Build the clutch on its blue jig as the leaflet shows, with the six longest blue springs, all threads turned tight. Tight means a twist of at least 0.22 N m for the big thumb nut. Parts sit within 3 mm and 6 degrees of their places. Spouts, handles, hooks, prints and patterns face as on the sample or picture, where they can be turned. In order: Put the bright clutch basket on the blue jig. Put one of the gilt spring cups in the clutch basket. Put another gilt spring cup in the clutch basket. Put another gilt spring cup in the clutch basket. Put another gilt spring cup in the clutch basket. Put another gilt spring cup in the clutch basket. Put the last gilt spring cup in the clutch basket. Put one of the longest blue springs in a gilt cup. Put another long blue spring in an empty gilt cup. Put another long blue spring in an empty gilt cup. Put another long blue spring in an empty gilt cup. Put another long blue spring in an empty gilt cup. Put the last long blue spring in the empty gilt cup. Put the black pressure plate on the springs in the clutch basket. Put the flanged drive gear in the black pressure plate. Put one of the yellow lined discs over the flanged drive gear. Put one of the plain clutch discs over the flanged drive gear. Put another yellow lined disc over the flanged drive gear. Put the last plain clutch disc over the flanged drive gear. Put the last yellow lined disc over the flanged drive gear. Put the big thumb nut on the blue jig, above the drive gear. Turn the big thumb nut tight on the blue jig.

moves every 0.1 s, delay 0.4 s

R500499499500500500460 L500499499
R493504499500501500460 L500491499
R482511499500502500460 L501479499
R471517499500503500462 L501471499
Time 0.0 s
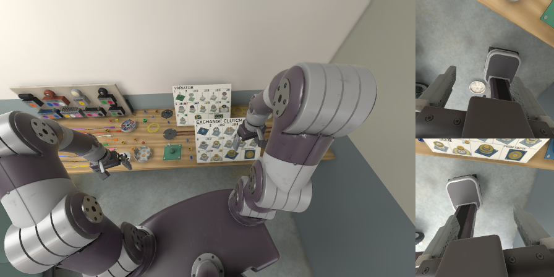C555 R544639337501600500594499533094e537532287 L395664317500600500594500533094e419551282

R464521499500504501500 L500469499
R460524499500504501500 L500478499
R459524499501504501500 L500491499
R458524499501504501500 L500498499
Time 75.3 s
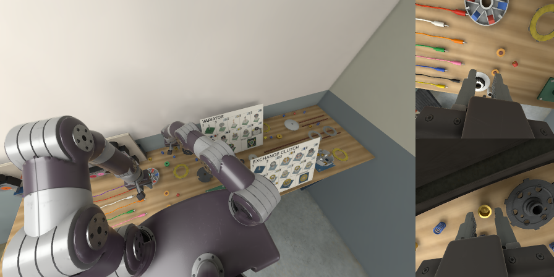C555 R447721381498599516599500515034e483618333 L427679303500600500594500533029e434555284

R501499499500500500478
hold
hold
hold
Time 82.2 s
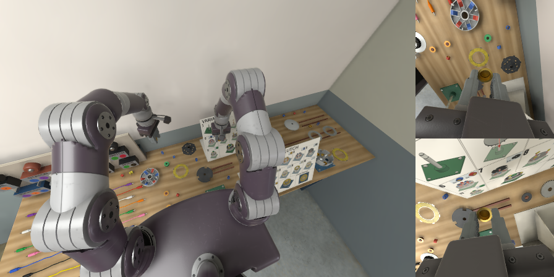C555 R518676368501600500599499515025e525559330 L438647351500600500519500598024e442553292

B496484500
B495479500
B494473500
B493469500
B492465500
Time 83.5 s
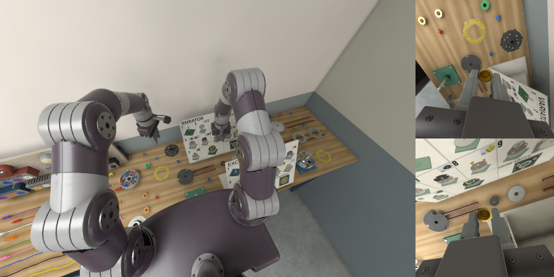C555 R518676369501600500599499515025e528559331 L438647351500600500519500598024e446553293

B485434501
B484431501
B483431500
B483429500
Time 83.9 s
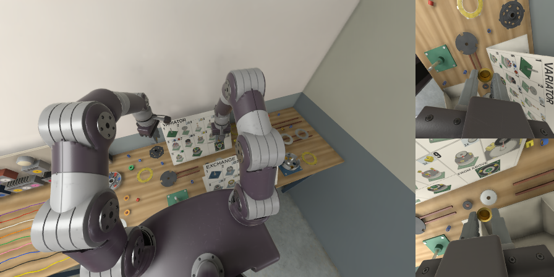C555 R518676368501600500599499515025e529559330 L438647351500600500519500598024e446553292

B483429500
B484429500
B484429500
B484431501
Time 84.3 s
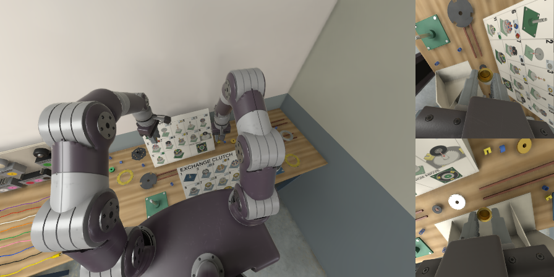C555 R518676368501600500599499515025e525559330 L438647351500600500519500598024e443553292

B483431501
B484432500
B485436500
B485437500
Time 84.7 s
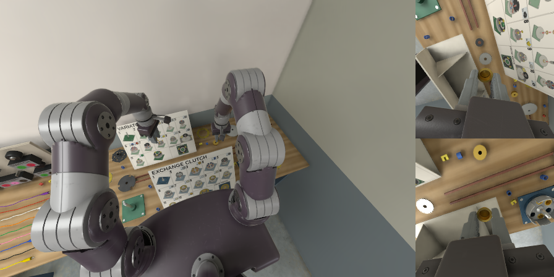C555 R518676368501600500599499515025e528559330 L438647351500600500519500598024e446553293

B486440500
B487444500
B487447501
B488450501
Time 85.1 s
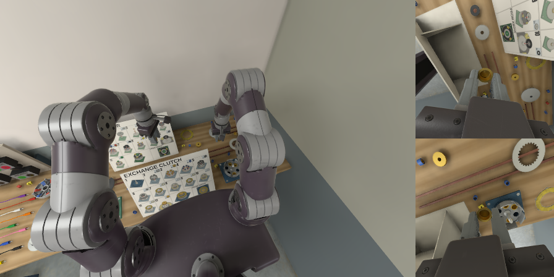C555 R518676368501600500599499515025e524559330 L438647351500600500519500598024e442553292

B489454500
B491458500
B492463500
B492468500
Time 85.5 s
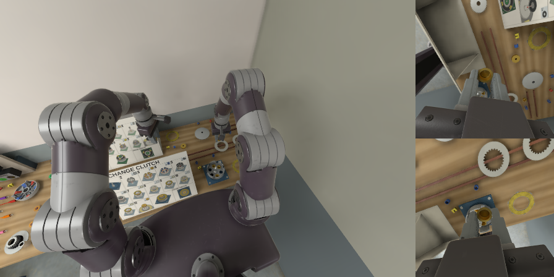C555 R518676368501600500599499515025e524559330 L437647351500600500519500598024e442553292

B493473500
B495478500
B496483500
B497488500
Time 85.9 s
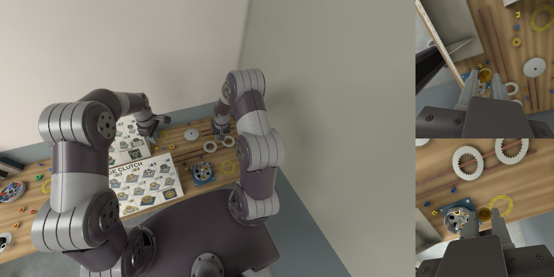C555 R518676369500600500599500515025e524559330 L437647351500600500519500598024e441553292

B499493500
hold
hold
hold
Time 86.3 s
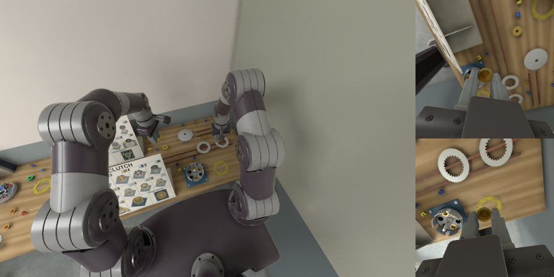C555 R517676368501600500599499515025e524559330 L437647351500600500519500598024e442553292

hold
hold
hold
hold
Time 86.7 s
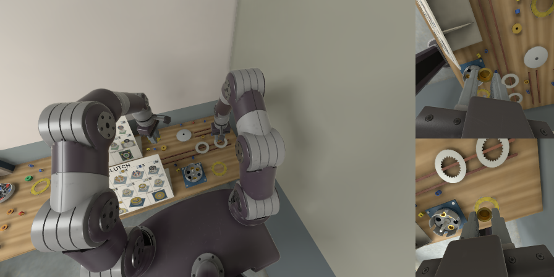C555 R518676368501600500599499515025e525559330 L438647351500600500519500598024e442553292

hold
hold
L509511501
L520524503
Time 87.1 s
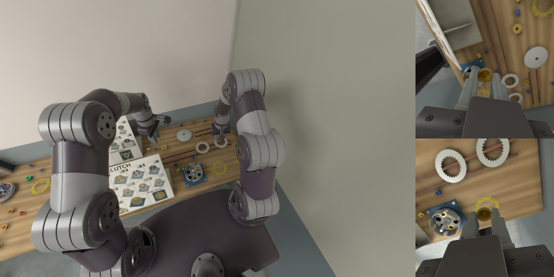C555 R518676368501600500599499515025e524559330 L438647351500600500519500598024e442553292

L528533505
L532536505501501500500
L533540500
L532541495
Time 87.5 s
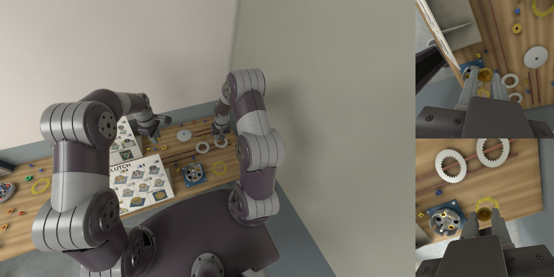C555 R518676369501600500599499515025e525559330 L441651352500600500519500598024e445555295

L530540490501501501500
L528539484502501503500
L526539478502501505500
L523537474502501506500
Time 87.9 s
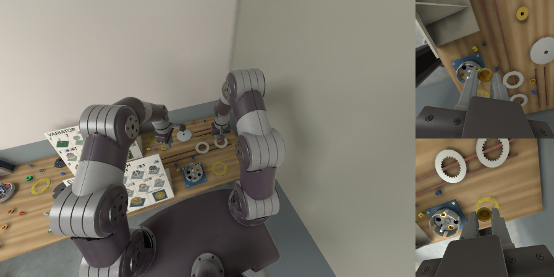C555 R518676368501600500599499515025e524559330 L452666353499600500520501598024e450562300

L520538474502500507500
L516540477502500506500
L510538486502501504500
L504533494
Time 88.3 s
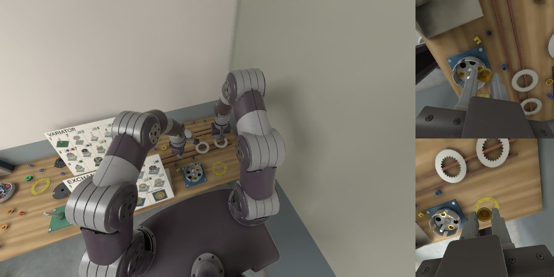C555 R518676368501600500599499515025e524559330 L466686346493600501521500598024e462574304

L500520497
hold
hold
hold
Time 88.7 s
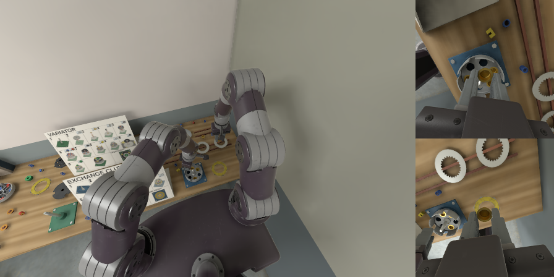C555 R518676369501600500599499515025e524559330 L472703338485599503522500598024e470586305

L500499499500500501500
hold
L500503499
L500510498
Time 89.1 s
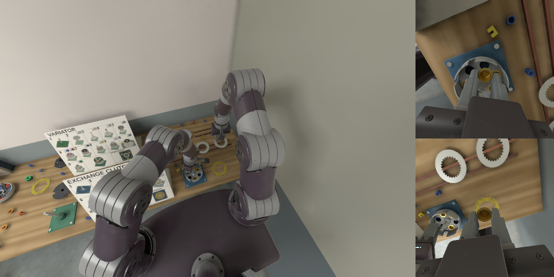C555 R518676368501600500599499515025e524559330 L472707337485599504522499598024e470588305

L500514498
L499514499
L499512499
L500510499
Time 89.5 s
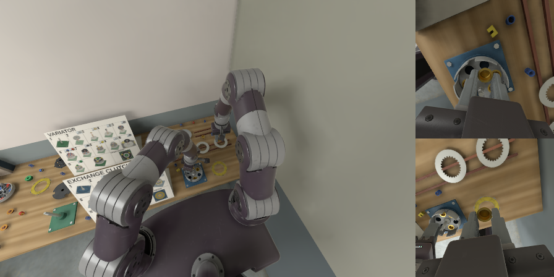C555 R518676368501600500599499515025e524559330 L473707338484599504522500598024e471588306

L500507499
hold
L499500499
hold
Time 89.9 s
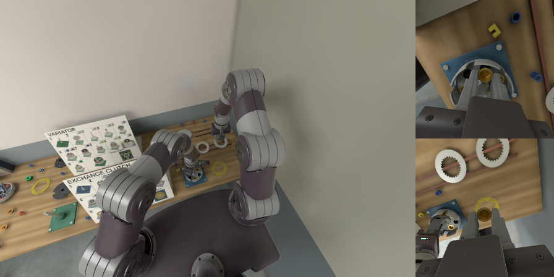C555 R518676368501600500599499515025e524559330 L473714337484599504522500598024e471595307

hold
hold
hold
L499499499
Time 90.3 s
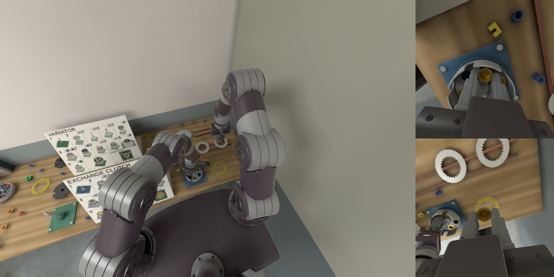C555 R518676368501600500599499515025e524559330 L473716338484599504522500598024e471596307

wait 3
L499501499500499500500
L498502499
L498503499500500499500
L498503499
L499503499
L499502499
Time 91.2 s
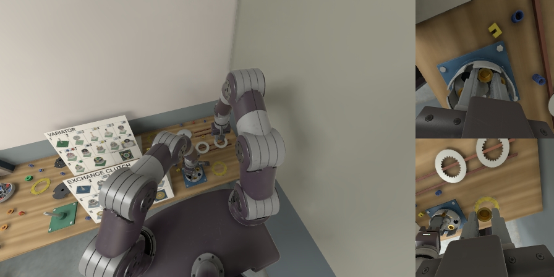C555 R518676368501600500599499515025e524559330 L472716338484599504521500598024e471597307

hold
hold
R494502494500492500500 L500500499500500500510
R489504489500485500500 L500498499500500500505
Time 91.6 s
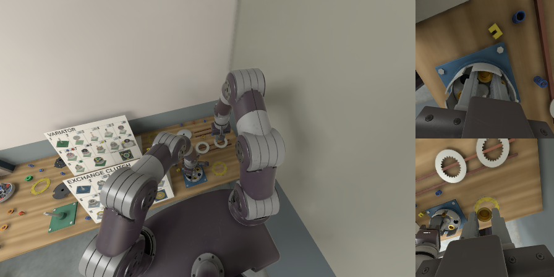C555 R518676368501600500599499515025e524559330 L472718338485599503521500598024e471598308

R487505487500482500500 L499491498
R487505487500482500500 L499482498
R487505487500482500500 L500471499
R487505488500482500500 L499464497
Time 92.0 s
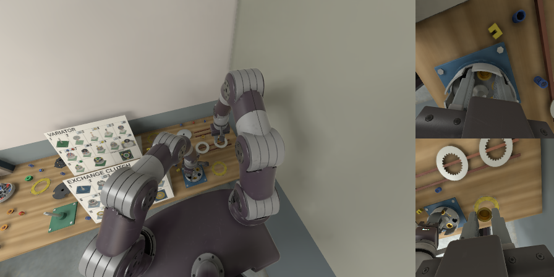C555 R516677367501600500597499523025e524559330 L472718338485599503521500598033e470598308

R487506487500482500500 L494461488499500497500
R487506487500482500500 L489462477498500494500
R487505488500482500500 L483471465498500493500
R487505488500482501500 L479480457498500492500
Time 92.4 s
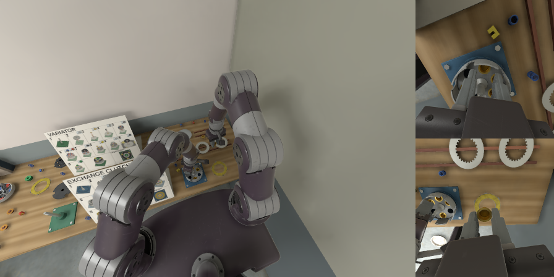C555 R511680362501600500587499549025e520560329 L472709338485599504521500598029e470591306

R487505487500483501500 L475483456498500493500
R488505488500483500500 L472483458498500496500
R488505488500482500500 L467480465498499498500
R488506488500482500500 L463477473
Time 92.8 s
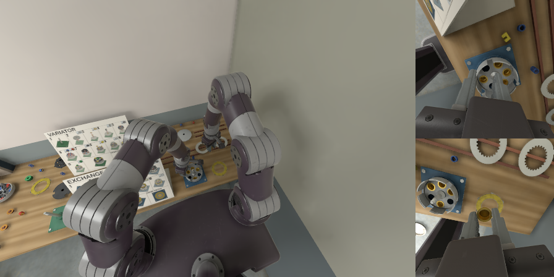C555 R505683357501600500570499571025e515561328 L467694326494600502522499598029e464574300

R487506488500482500500 L465477484499500500500
R487505488500482500500 L470480494
R488505488499483501500 L482488499
R488506488499483502500 L494495499
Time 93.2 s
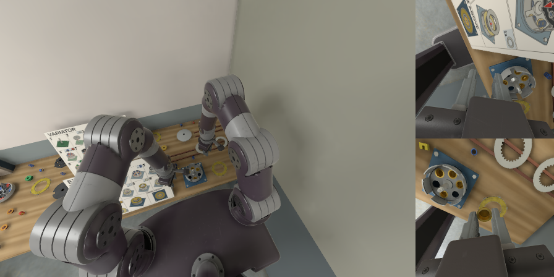C555 R500685352501600500548500588025e511562327 L453686311500600501521499598029e453563293

R488506488499482503500 L500499499
R488505488498482503500
R487505488498483503500
R488505488499483503500
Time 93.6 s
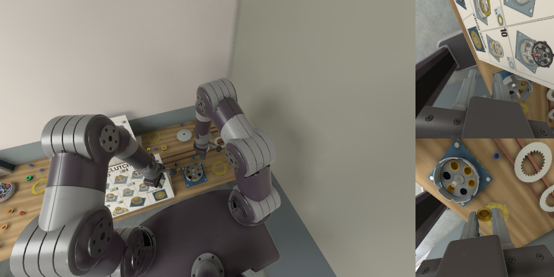C555 R494688348501600499522501597025e507564326 L443679309500600500521500598029e445555287

R487506488499482503500
R487506488499482503500
R488506488499483503500
R488506489499483503500
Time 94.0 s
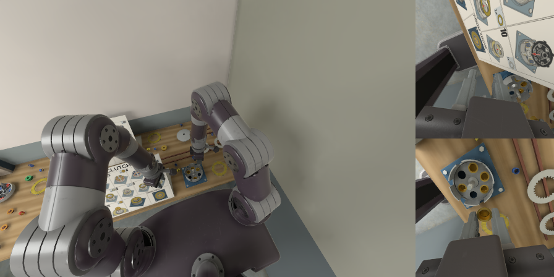C555 R489691342497600496495503600025e503566325 L443679308500600500521500598029e444555287

R488507488499482503500
R489507488500482504500
R489508489500483504500
R489509490500483504500
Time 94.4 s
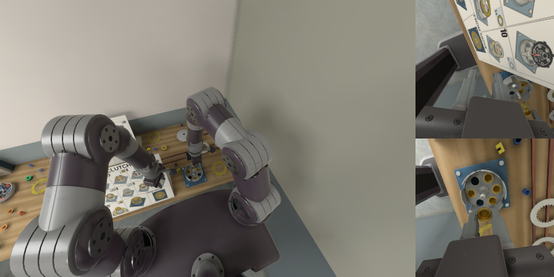C555 R483694337495600494469504595025e500569323 L443679308500600500521500598029e444555287

R490510490500482504500
R491513492500483504500
R495519495500488503500
R498522497500493502500
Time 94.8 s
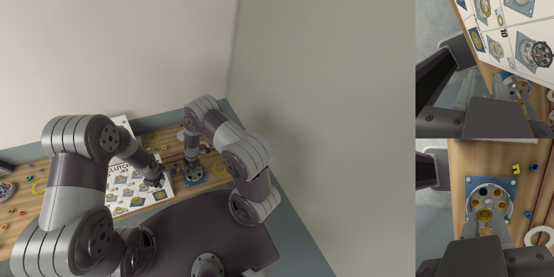C555 R477699332492599491441502581025e497575320 L443679308500600500521500598029e444555287

R500514499500497501500
hold
hold
hold
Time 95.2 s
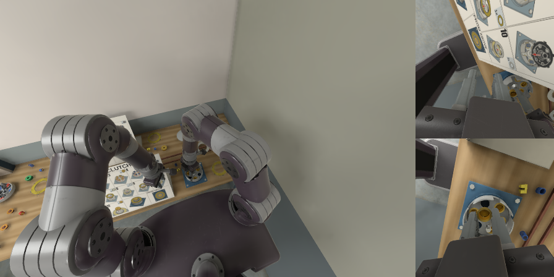C555 R475706330490599489427500569025e496581319 L443679308500600500521500598029e444555287

hold
hold
R500500500 L501499500
hold
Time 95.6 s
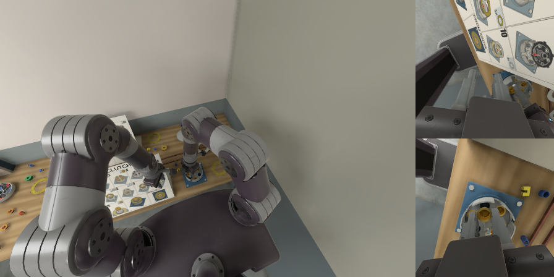C555 R475708330490599489426500568025e496584320 L443679308500600500521500598029e444555287

R500499500 L501500499
hold
R501499499
R501501499
R502507500
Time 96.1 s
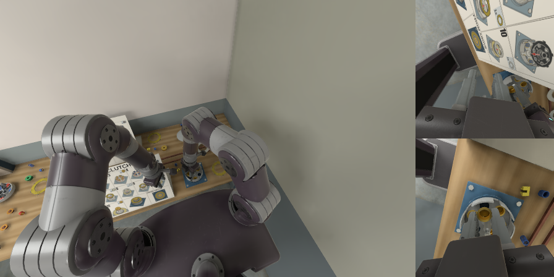C555 R475708330490599489426500568025e495585320 L443679309500600500521500598029e445555287

R503513500
R502514500
R501512500
R500511500
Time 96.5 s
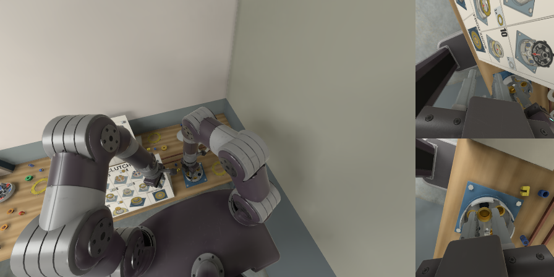C555 R475709330490599489426500568025e495585320 L443679308500600500521500598029e445556287

R500510499
hold
hold
hold
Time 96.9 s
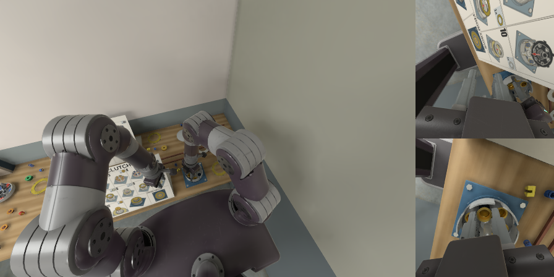C555 R475715330490599488426500568025e495590321 L443679308500600500521500598029e445556287

R501500499
hold
R500501498
R500502498
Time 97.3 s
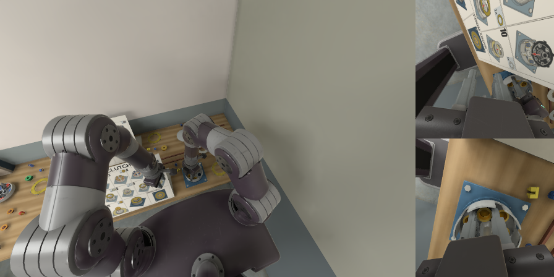C555 R475717330490599489426500568025e495593321 L443679308500600500521500598029e445555287

R500503498
R500503498
R500503499
R500502500
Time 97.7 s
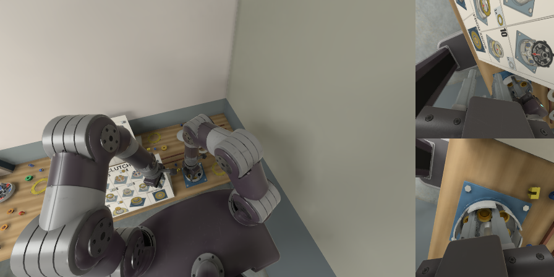C555 R475718330490599489426500568025e495593321 L443679308500600500521500598029e445556287

hold
hold
R501500499501500500510 L501483499
R501498499500500500505 L501466499
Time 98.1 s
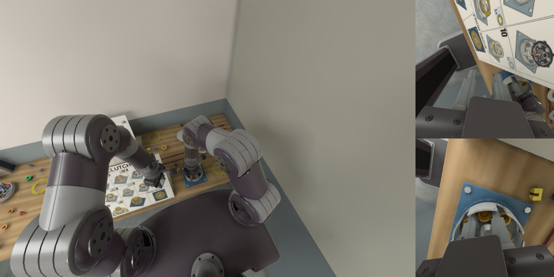C555 R475720330490599489426500568025e494595321 L443679308500600500521500598029e445556287

R501490498 L501454499
R501481498 L500450499
R500470499 L500453499
R501464500 L501462499
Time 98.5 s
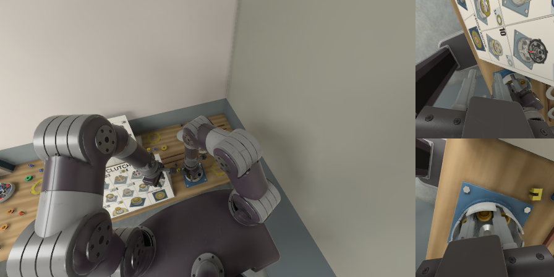C555 R475720330490599489426500568033e495595321 L443674308500600500521500598029e445553285

R501467504501506498500e499468500 L501477500e501493486
R501474509502512496511
R501484514502515495500
R501491518502516494500
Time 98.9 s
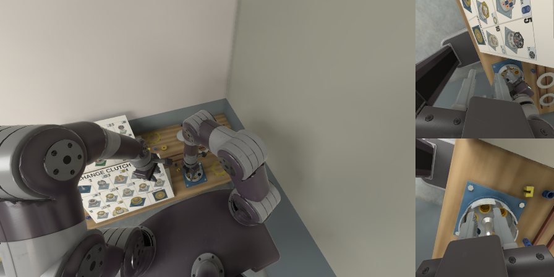C555 R475710330489599489426500568030e495588320 L443654309500600501521499598029e445541269

R502495519503517494500
R502496520504518495500
R501496520504518496500
R501496521503518497500
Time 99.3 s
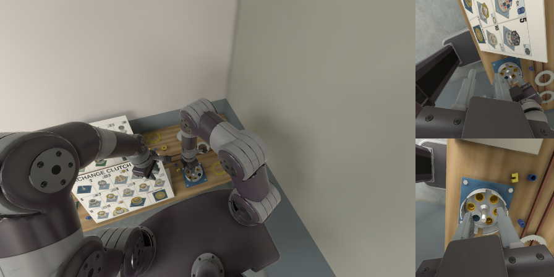C555 R475700336494600494443502582041e494576322 L443652309500600500521500598029e445540265

R501497521502518498500
R500498521501518499500
R499498521500518500500
R499498521500519500500
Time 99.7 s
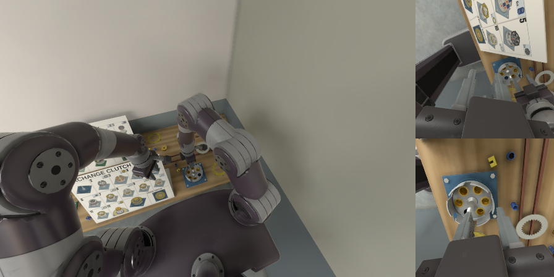C555 R476699346499600500467500594041e493576326 L443652309500600500521500598029e445540265

R500498521500519500500
R500499519500517500500
R500499511501510500500
hold
